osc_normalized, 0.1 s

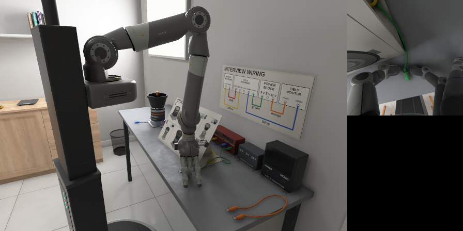R 344 -197 4, -2 -3 -100, -54 -84 4, 22, tips 0 -24 158, 30 122 159, 0 22 160, -30 125 157. Base. Camera -235 -783 579, 61 72 -33, 77 -64 1

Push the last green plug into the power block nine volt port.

[0.000, 0.000, 0.000, 0.000, 0.000, 0.000, 0.83, 0.000, 0.000, 0.000, 0.000, 0.000, 0.000, 0.000, 0.000, 0.000, 0.000, 0.000, 0.000, 0.000, 0.000, 0.000]
